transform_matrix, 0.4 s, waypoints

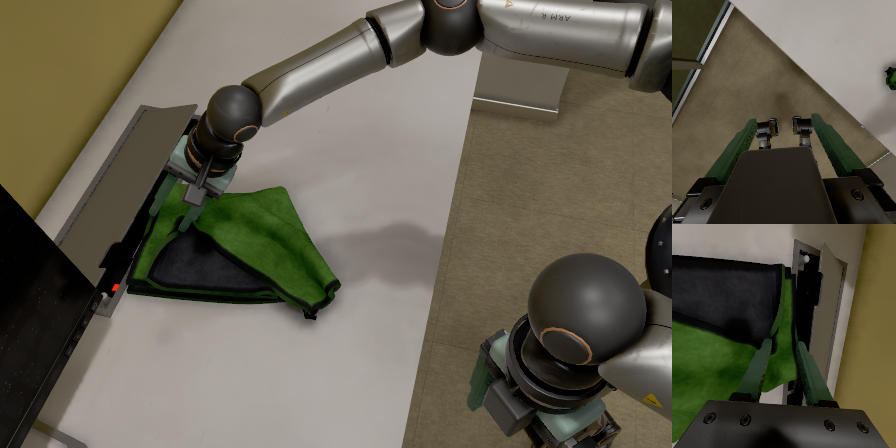R 614 -564 41, 44 -26 -86, 60 -63 49, 36. L 473 -31 213, 0 0 -100, 0 -100 0, 80. Camera 708 74 798, -30 -53 -79, -86 50 0
right matrix: 0.671 0.596 0.441 0.614 0.731 -0.633 -0.256 -0.564 0.126 0.494 -0.860 0.041; gripper: 0.036
left matrix: 1.000 0.001 -0.001 0.473 0.001 -1.000 0.000 -0.031 -0.001 0.000 -1.000 0.213; gripper: 0.080

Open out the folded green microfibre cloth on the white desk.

right matrix: 0.743 0.567 0.356 0.606 0.655 -0.725 -0.212 -0.546 0.138 0.391 -0.910 0.068
